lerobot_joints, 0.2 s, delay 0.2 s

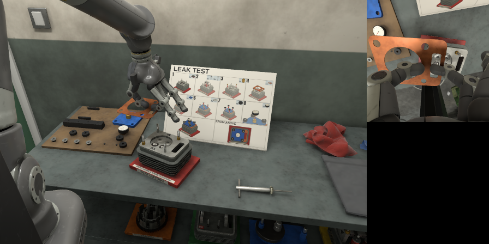R joints -2 14 -41 110 -7 63 65, 466 -286 203, 7 -8 -99, -58 -82 3, 10, tips 0 -19 158, 30 112 166, 0 14 159, -30 112 167. Torso joints 710. Base. Camera -328 -270 622, 85 -14 -52, -16 -99 0
{"j1.pos": -2.1, "j2.pos": 13.8, "j3.pos": -41.1, "j4.pos": 110.4, "j5.pos": -7.3, "j6.pos": 62.6, "j7.pos": 65.1, "grip.pos": 6, "thumb_x.pos": 0.0, "thumb_y.pos": -19.0, "thumb_z.pos": 158.0, "index_x.pos": 30.3, "index_y.pos": 111.9, "index_z.pos": 166.5, "middle_x.pos": 0.0, "middle_y.pos": 14.1, "middle_z.pos": 159.2, "ring_x.pos": -30.3, "ring_y.pos": 111.5, "ring_z.pos": 167.2, "t1.pos": 709.8, "forward.pos": 0.0, "left.pos": 0.0, "turn_left.pos": 0.0}

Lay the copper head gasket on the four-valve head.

{"j1.pos": 4.8, "j2.pos": 11.8, "j3.pos": -44.9, "j4.pos": 113.4, "j5.pos": -7.8, "j6.pos": 62.9, "j7.pos": 57.9, "grip.pos": 0, "thumb_x.pos": 0.0, "thumb_y.pos": -15.6, "thumb_z.pos": 155.6, "index_x.pos": 30.3, "index_y.pos": 111.5, "index_z.pos": 166.7, "middle_x.pos": 0.0, "middle_y.pos": 10.9, "middle_z.pos": 157.2, "ring_x.pos": -30.3, "ring_y.pos": 111.9, "ring_z.pos": 166.9, "t1.pos": 709.7, "forward.pos": 0.0, "left.pos": 0.0, "turn_left.pos": 0.0}
